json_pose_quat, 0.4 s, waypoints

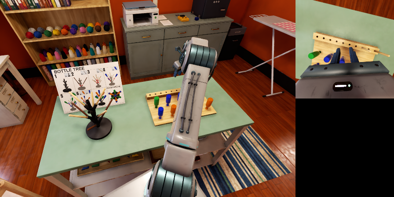R 591 -441 206, 29 1 -96, 7 -100 1, 28. Base. Head -28 46. Camera -22 112 788, 62 -33 -71, -47 -88 0
{"arm": {"position": [0.591, -0.441, 0.206], "rotation": [0.002, -0.989, -0.034, -0.147], "gripper": 0.028}, "base": [0.000, 0.000, 0.000], "head": [-0.493, 0.802]}

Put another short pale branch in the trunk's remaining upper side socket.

{"arm": {"position": [0.573, -0.549, 0.169], "rotation": [-0.002, -0.985, 0.017, -0.171]}}
